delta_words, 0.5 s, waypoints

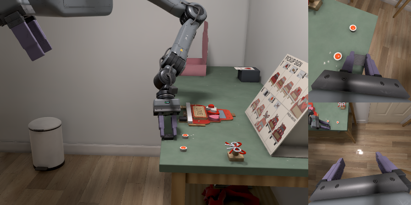R -248 95 687, 43 90 6, 16 -1 -99, 94. L 52 435 1025, 6 80 -60, -100 0 -9, 33. Camera 456, 0 30 95, 100 0 0

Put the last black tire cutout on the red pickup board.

R right 0 tipaway 0 L right 3 up 26 away 8 ccw 1 close 11
